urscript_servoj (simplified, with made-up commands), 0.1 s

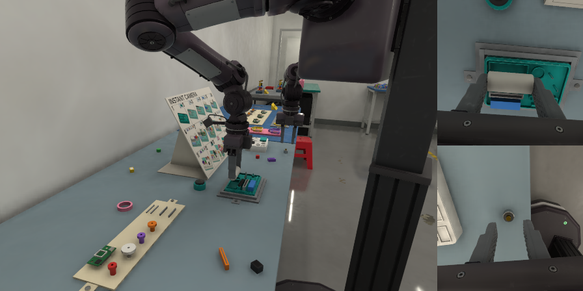R joints 82 77 -123 116 -53 -18 13, 314 -343 59, 0 0 -100, -94 -35 0, 34. L joints 76 32 -115 118 -66 -26 14, 292 99 67, 0 0 -100, 34 -94 0, 56. Torso joints 779. Base. Camera -124 741 391, 57 -76 -31, -80 -61 3
right: servoj([1.4398, 1.3470, -2.1460, 2.0238, -0.9298, -0.3180, 0.2281])
right: rq_move(177)
left: servoj([1.3244, 0.5523, -2.0071, 2.0649, -1.1525, -0.4484, 0.2382])
left: rq_move(125)
set_torso([0.779])
set_base([0.000, 0.000, 0.0000])

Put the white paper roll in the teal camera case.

right: servoj([1.4389, 1.3457, -2.1459, 2.0265, -0.9300, -0.3203, 0.2313])
left: servoj([1.3241, 0.5529, -2.0074, 2.0645, -1.1519, -0.4484, 0.2370])
left: rq_move(132)
set_base([0.000, 0.000, -0.0001])
